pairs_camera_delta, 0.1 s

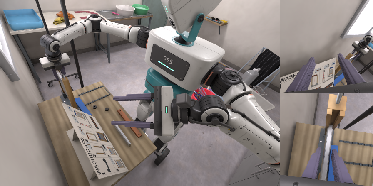R -486 -94 816, -29 52 81, 77 -37 52, 28. L -69 54 405, -95 4 31, 3 -97 22, 62. Base. Camera 832, 13 -70 -71

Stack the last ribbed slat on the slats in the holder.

R: position x=+10 y=-13 z=-13 grip=+10 | L: position x=+0 y=+0 z=+0 | base forward=+0 left=+0 turn_left=+0.0
